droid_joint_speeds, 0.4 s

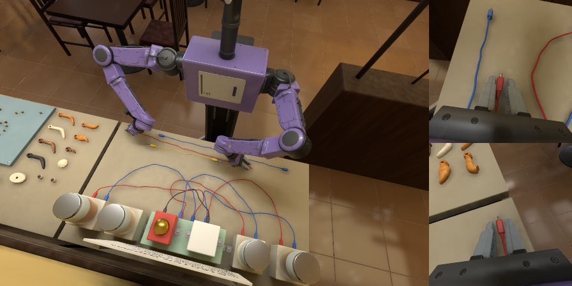R joints 58 91 75 133 -103 -123 19, 249 -479 25, -11 -70 -70, -99 16 0, 21. L joints 95 17 46 120 -62 -117 49, 316 209 24, 6 70 -71, 100 -9 0, 21. Torso joints 819. Base. Camera 745 72 993, -47 -6 -88, -21 98 5

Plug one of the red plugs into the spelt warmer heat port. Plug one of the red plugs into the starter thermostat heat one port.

[0.00, -0.01, 0.00, -0.01, 0.01, 0.00, 0.00, 1.00, -0.01, 0.01, 0.00, 0.00, -0.03, 0.01, 0.00, 1.00, 0.000, 0.000, 0.000, 0.000]
